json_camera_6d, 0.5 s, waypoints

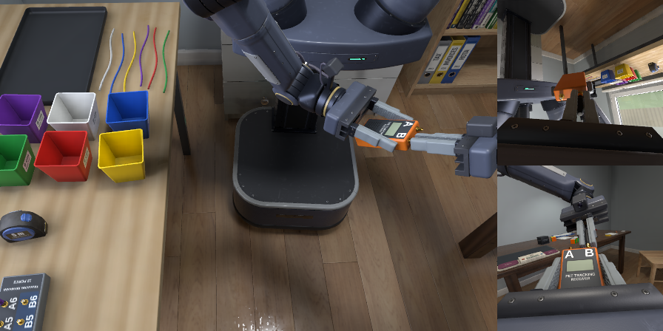R 270 -60 699, 80 48 -36, -60 66 -45, 60. L 294 -40 658, -68 -12 72, -68 46 -57, 8. Camera 733, 2 -55 -83
{"right": {"position": [0.270, -0.060, 0.699], "rotation": [-0.022, -0.582, -0.813, -0.600, 0.658, -0.454], "gripper": 0.060}, "left": {"position": [0.294, -0.040, 0.658], "rotation": [0.263, 0.878, 0.401, -0.683, 0.463, -0.565], "gripper": 0.008}}

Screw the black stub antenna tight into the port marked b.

{"right": {"position": [0.270, -0.060, 0.699], "rotation": [-0.022, -0.581, -0.814, -0.601, 0.658, -0.454], "gripper": 0.050}, "left": {"position": [0.294, -0.041, 0.658], "rotation": [0.298, 0.851, 0.433, -0.666, 0.510, -0.544], "gripper": 0.023}}
